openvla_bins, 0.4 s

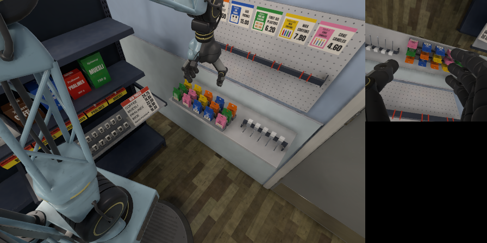R 92 -184 705, 12 52 85, -87 -36 34, 96, tips 0 -66 176, 30 53 178, 0 53 178, -30 53 178. Base. Camera 835, -4 -62 -78

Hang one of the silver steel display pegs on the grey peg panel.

192 156 166 138 141 135 108 128 137 128 128 117 128 128 117 128 128 117 128 128 128 128
